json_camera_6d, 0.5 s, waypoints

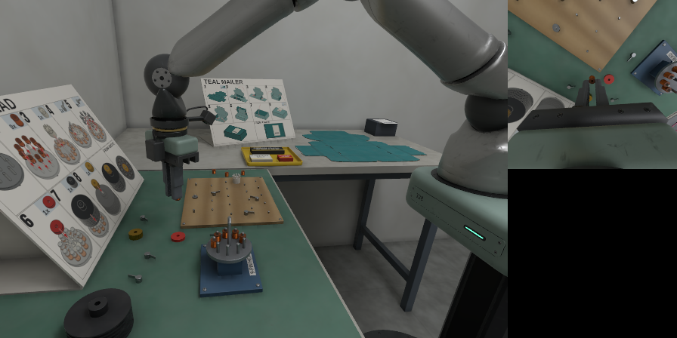R -164 46 577, -5 94 35, 76 26 -60, 11. Base. Camera 1133, 4 -94 -35
{"arm": {"position": [-0.164, 0.046, 0.577], "rotation": [0.653, -0.236, 0.720, 0.756, 0.260, -0.600], "gripper": 0.011}, "base": [0.000, 0.000, 0.000]}

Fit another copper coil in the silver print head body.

{"arm": {"position": [-0.091, 0.073, 0.463], "rotation": [0.652, -0.238, 0.720, 0.757, 0.256, -0.601], "gripper": 0.008}, "base": [0.000, 0.000, 0.000]}
